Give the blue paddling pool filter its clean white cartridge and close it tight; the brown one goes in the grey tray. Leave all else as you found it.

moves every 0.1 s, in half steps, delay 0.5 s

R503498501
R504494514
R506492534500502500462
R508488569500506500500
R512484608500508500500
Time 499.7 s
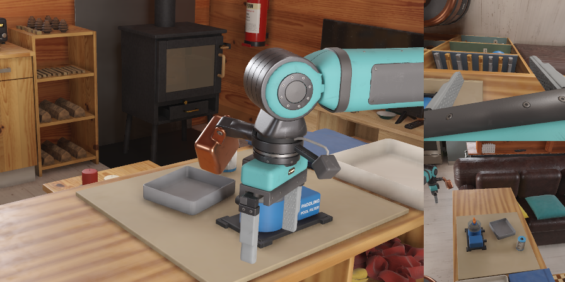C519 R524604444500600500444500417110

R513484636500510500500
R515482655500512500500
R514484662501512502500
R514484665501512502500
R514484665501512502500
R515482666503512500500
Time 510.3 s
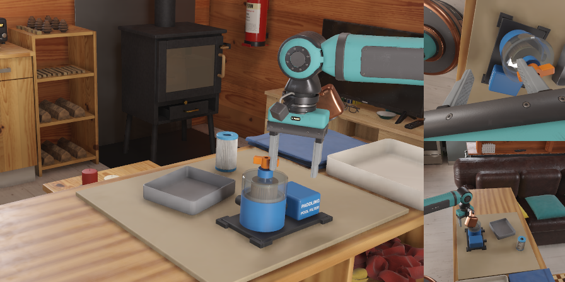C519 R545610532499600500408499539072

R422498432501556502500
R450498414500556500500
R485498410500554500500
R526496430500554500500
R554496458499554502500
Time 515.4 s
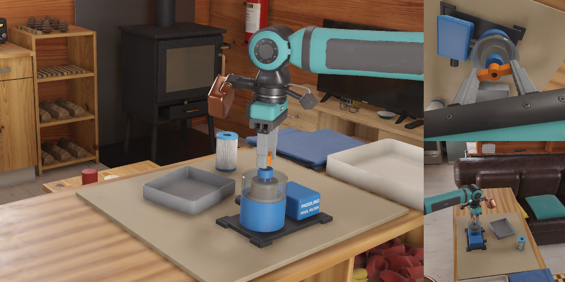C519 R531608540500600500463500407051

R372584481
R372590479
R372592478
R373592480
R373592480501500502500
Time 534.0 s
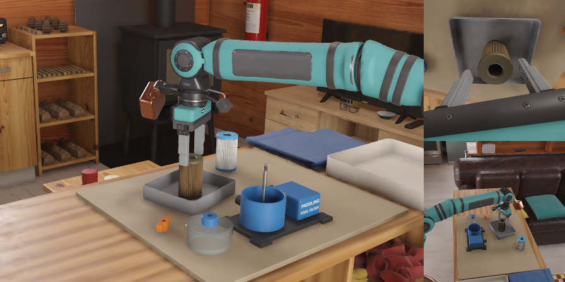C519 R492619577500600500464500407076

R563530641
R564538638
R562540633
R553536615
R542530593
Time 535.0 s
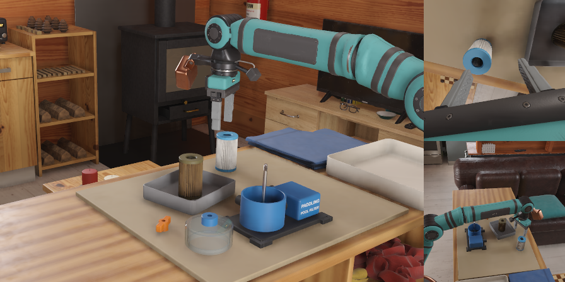C519 R511613619500600500464500407076

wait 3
R499496496
hold
hold
R502510495
R502526495
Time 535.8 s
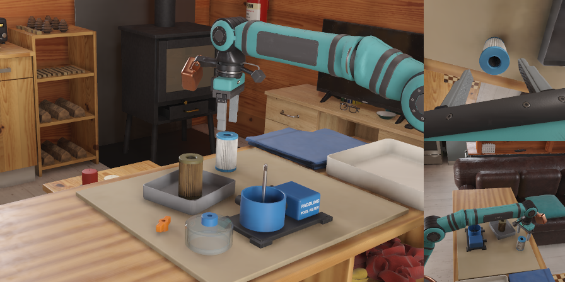C519 R513615625500600500464500407076

R505544496
R503554497
R503552497
R501542497
R501526497
hold
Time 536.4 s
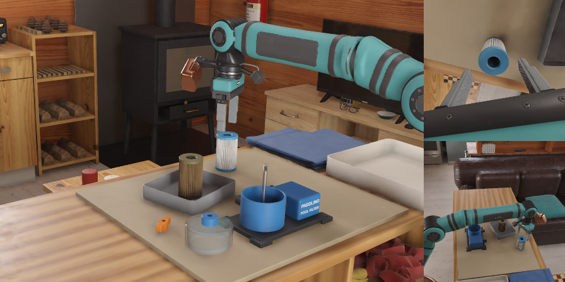C519 R513615625500600500464500407076

R501504497
hold
R501498497500500500468
hold
hold
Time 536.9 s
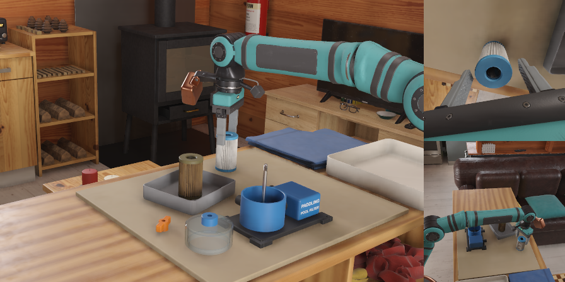C519 R513625625500600500464500407076

hold
hold
hold
R502478493
R504460481
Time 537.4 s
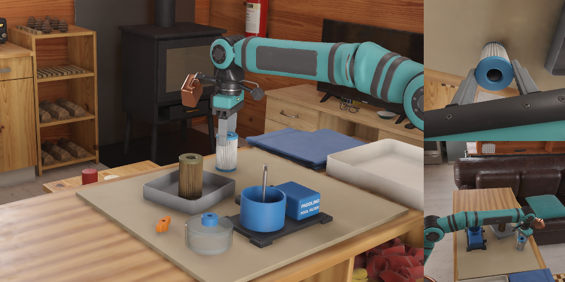C519 R513626625500600500464500407054

R511440451
R517432416
R525428386
R527428370
R529432363
R529434363
R531434362
R531434362
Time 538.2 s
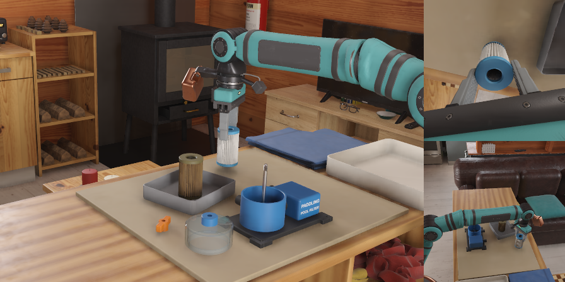C519 R514620620500600500464500407054

R530434360
R530434360
R530434360
R531434362
R531434362
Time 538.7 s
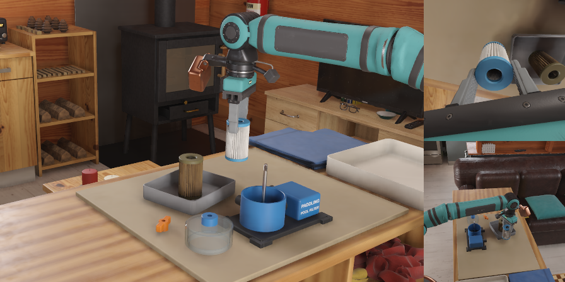C519 R519607596500600500464500407054

R531434362
R530436362
R529442369
R526468394
R518498424
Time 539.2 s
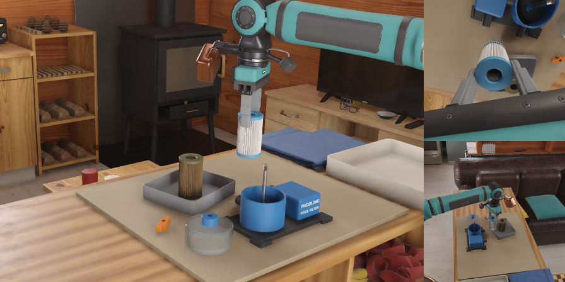C519 R524595570500600501464501407054

R511512457
R507512478
hold
R503500497
hold
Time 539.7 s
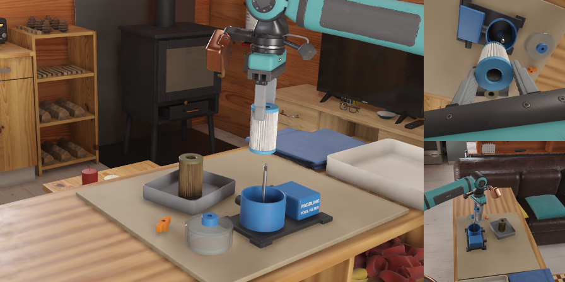C519 R530585545500600501464501407054

hold
hold
hold
R503498501
hold
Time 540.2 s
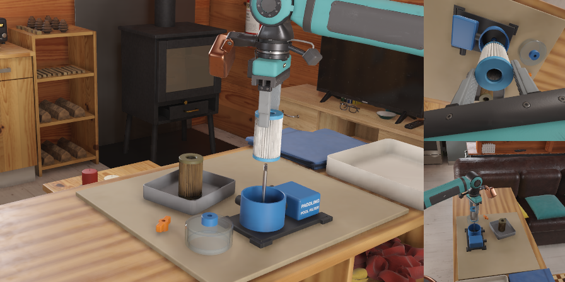C519 R531587540500600500464500407054

hold
R503516501
R503540501
R503574501
R502604499
R502624499
R502630499
R502614499
R502590499
R502566499
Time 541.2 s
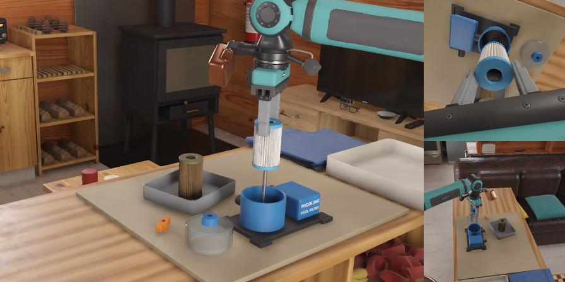C519 R531593540500600500464500407054

R502548499
R504538499
R504534499
R504536500
R503536501
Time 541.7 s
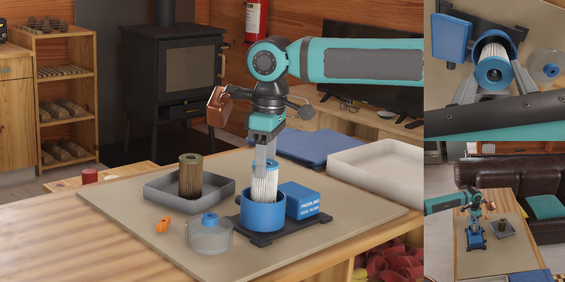C519 R531615540500600500464500407054

R503528501
hold
hold
hold
R503504501
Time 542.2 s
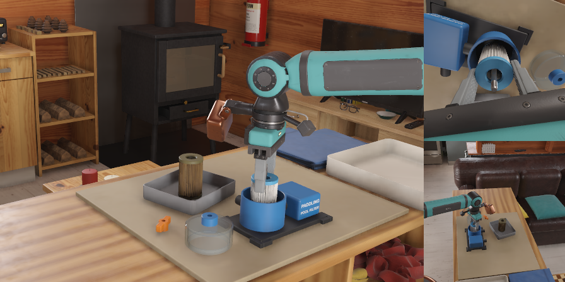C519 R531622540499600500464500407054

R503496501
hold
R503494501500500500500
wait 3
R502496499500500500522
hold
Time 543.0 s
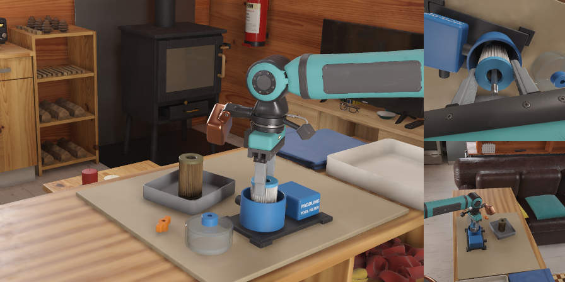C519 R531623540500600500465500407054

hold
R502498499
R502488499
R502470499
R502440499
R499408498
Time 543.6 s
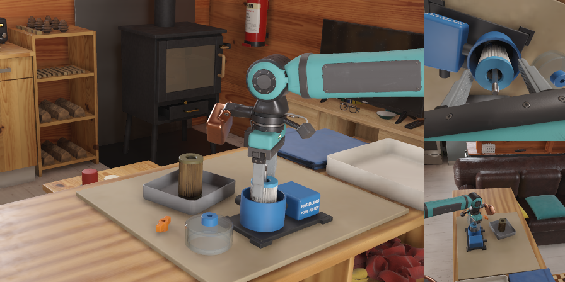C519 R531623540500600499464499407076

R487390488500500500476
R468390472
R445420452
R426470436
R414520426
R411558423
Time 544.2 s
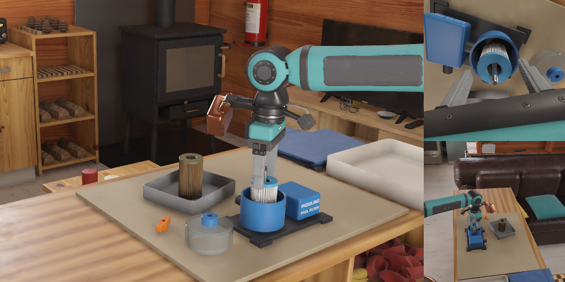C519 R531616540500600500464499407076

R411576423
R416582425
R427578436
R445570450
R467554470
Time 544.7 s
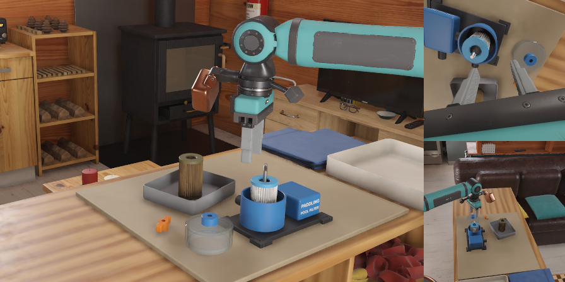C519 R521604532500600500464500407052

hold
R495514493
hold
hold
hold
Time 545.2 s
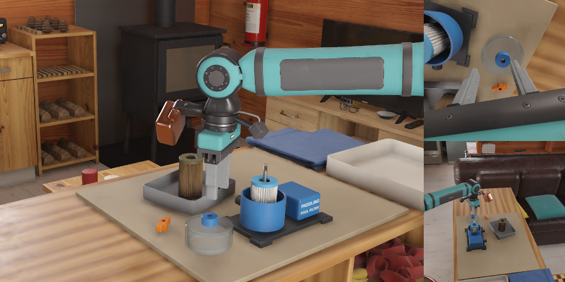C519 R506619520500600500465500407052

hold
R503518501
R503536501
R503548501
R502548499
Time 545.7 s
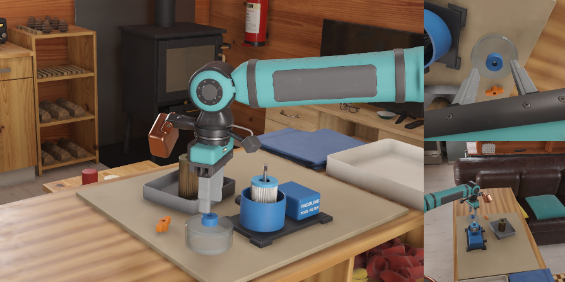C519 R503623517500600500464500407052

R502532499
hold
hold
R503500501
R503498501501500502468
hold
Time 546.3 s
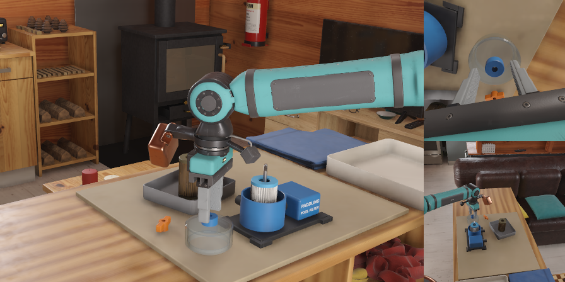C519 R503629517500600499464500407052

hold
hold
hold
hold
R502478499
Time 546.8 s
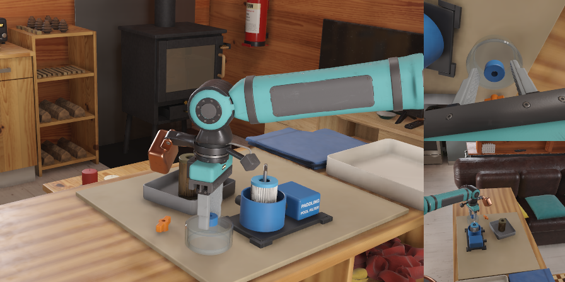C519 R503631517500600500464500407051

R502454499
R504418500
R508388505
R518368513
R530360523
R547364538
R562374551
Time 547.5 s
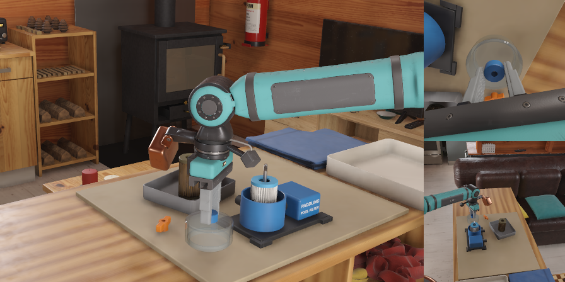C519 R503628517499600500464500407031

R577388562
R590404573
R600432582
R605462584
R593516574
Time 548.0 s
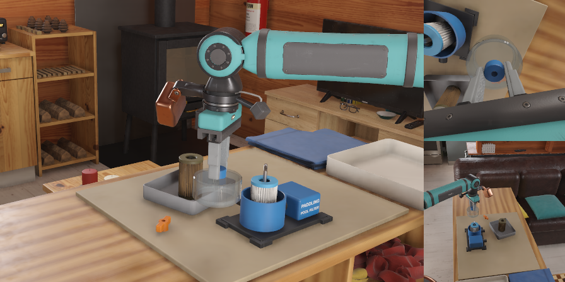C519 R507605521499600500465499407031

R571560556
R545584534
R524580519
R513554506
R507528502
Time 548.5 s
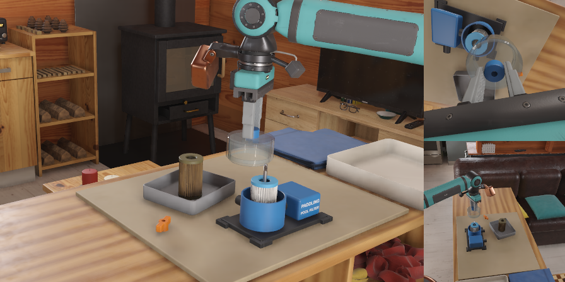C519 R524591535499600499464499407031

hold
R502502499
hold
hold
R501506497
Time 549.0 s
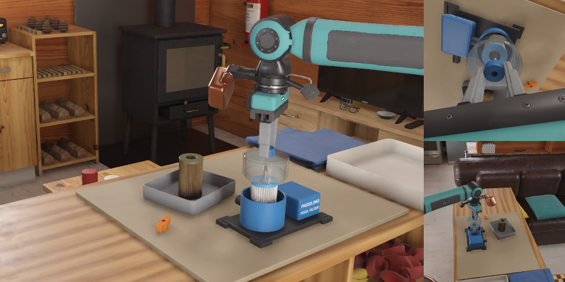C519 R531604541500600500465500407031

R501514497
R501522497
R499528498
R500532500
R502536499
R502534499
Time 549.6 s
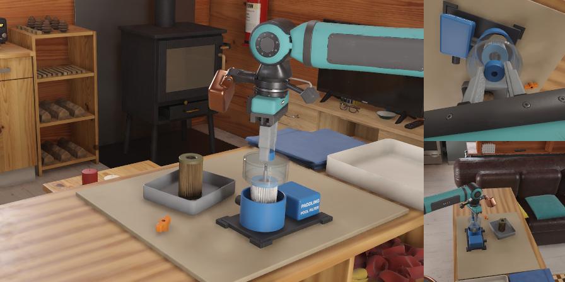C519 R531605541499600500464500407031

R502530499
hold
R502510499
hold
hold
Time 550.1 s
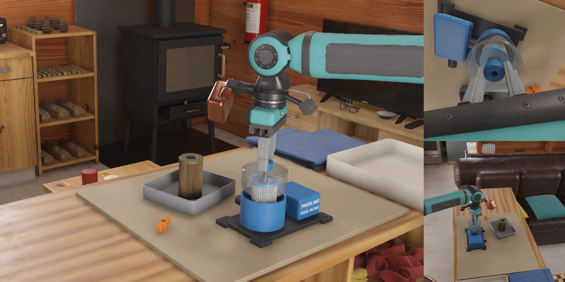C519 R531611540500600500465500407031

R502502499499500498521
hold
R502500499
hold
R502494499
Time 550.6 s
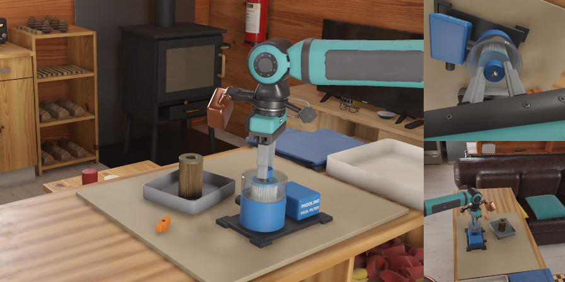C519 R531614540499600500464500407031

R502476499
R495454498
R470434494
R441430490501500502520
R407466486
R387512483
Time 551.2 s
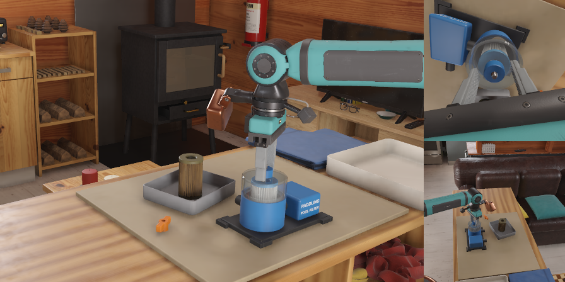C519 R531615540500600500464500407052

R374556479
R373580480
R373590480500500500500
R374594479
R374594479
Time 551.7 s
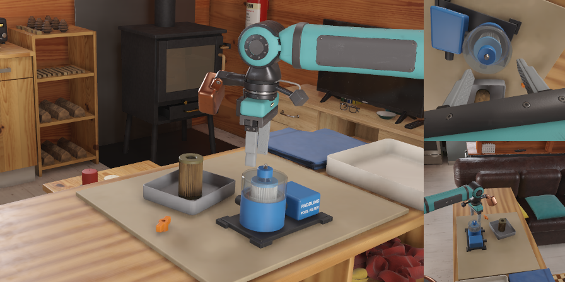C519 R524605539500600500465500407072

R379592479
R396578484
R416562487
R448540492
R473520495
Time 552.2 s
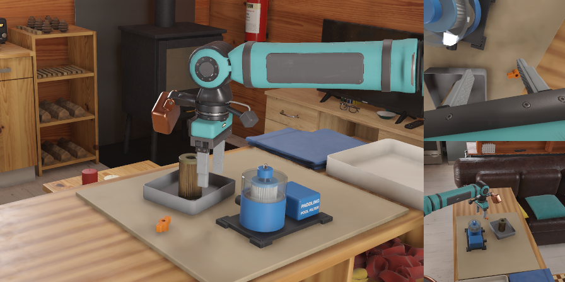C519 R503617536500600500464500407072

hold
hold
hold
hold
R503508501500496500500
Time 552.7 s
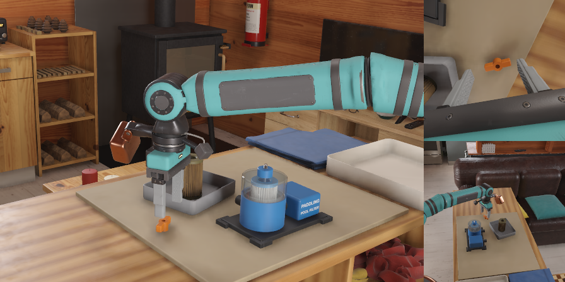C519 R481633533501600500465500406072

R501520504500492500500
R501536504500490500500
R501544504
R503542501
R503534501
R504522499
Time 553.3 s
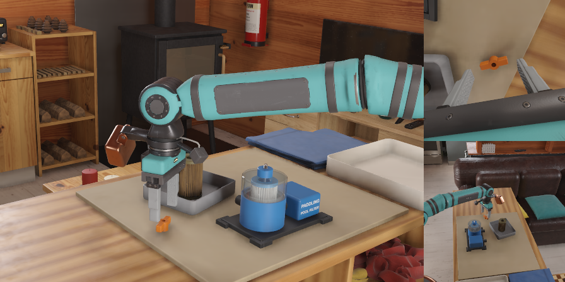C519 R480635533500600500465500406072

hold
hold
hold
R503498501500500500468
hold
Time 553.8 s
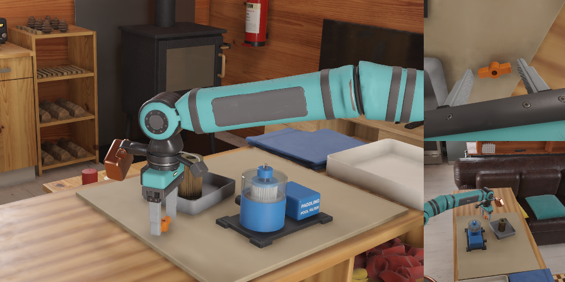C519 R480643533500600500469500405072

hold
hold
hold
hold
hold
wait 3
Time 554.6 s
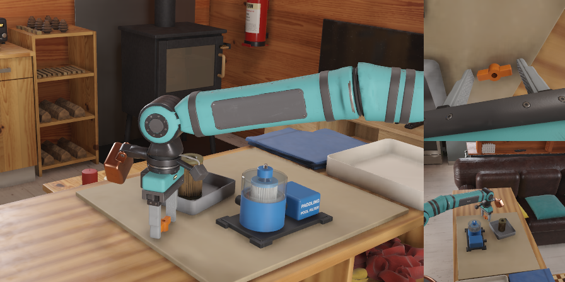C519 R480644533500600500469500405072

R506474500
R513452502
R540422506
R568404509
R599396514
R619396516
R630400519
